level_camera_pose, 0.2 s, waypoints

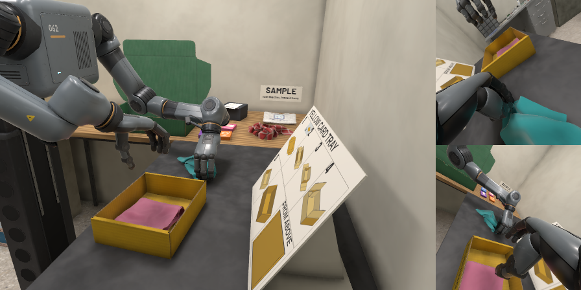R -178 280 665, 15 97 18, 62 -24 75, 62, tips 17 8 124, 27 86 125, 6 86 125, -16 87 121. L -45 429 854, 0 100 -2, 16 2 99, 0, tips 17 -46 120, 24 -56 124, 6 -54 123, -13 -54 121. Base. Camera 444, 0 35 93, 100 -1 0
R455570416515597518562476575062t500500500i500500500m500500500r500500500 L489607463500600498516502599000t500500500i500500500m500500500r500500500 B500500500

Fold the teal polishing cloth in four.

R456570416515597518563476574062t500501500i500499500 L489607463501600498517502599000t502493497i499507498m500503499r500502500
